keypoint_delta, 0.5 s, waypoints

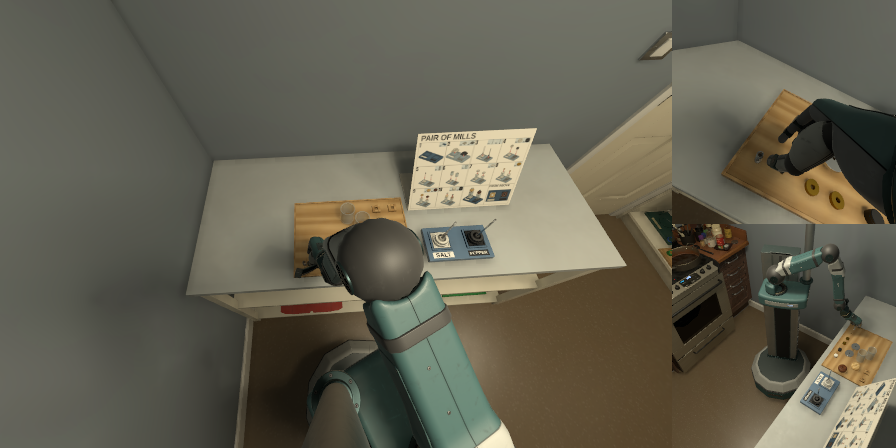R -90 810 306, -34 94 -2, -5 0 100, 13, tips 15 27 125, 15 66 125, 7 44 74. Base. Head 62 62. Camera 885, 0 88 47, 100 0 0

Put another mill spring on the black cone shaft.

R479531497502499496499499496t500500500i500500500m500500500 B500500500
